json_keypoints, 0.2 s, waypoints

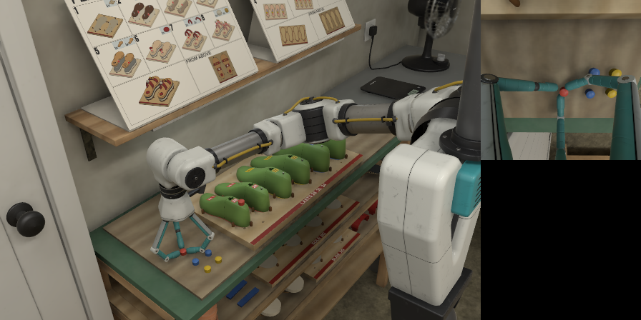R 551 108 -13, 1 0 -100, -87 49 -1, 16, tips 0 -13 167, 13 8 168, -14 7 168. Base. Camera -148 606 785, 59 -61 -53, -74 -67 -5
{"arm": {"points": [549.8, 108.0, 107.2, 566.3, 98.8, -12.6, 534.8, 116.7, -12.9], "thumb": [0.0, -12.6, 167.3], "index": [13.3, 7.8, 167.7], "middle": [-13.7, 7.4, 167.6]}, "base": [0.0, 0.0, 0.000]}

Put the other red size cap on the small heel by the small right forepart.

{"arm": {"points": [547.0, 109.8, 102.7, 561.4, 101.5, -17.2, 532.6, 117.7, -17.3], "thumb": [0.0, -7.6, 167.3], "index": [12.8, 7.5, 167.5], "middle": [-13.3, 7.5, 167.9]}, "base": [0.0, 0.2, 0.000]}
